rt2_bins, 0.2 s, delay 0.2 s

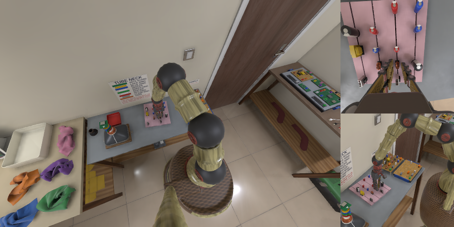R 551 160 46, 0 0 -100, -5 -100 0, 25. Camera 43 180 1001, 47 -11 -88, -22 -97 0

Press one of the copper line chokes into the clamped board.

0 128 128 127 128 129 128 255
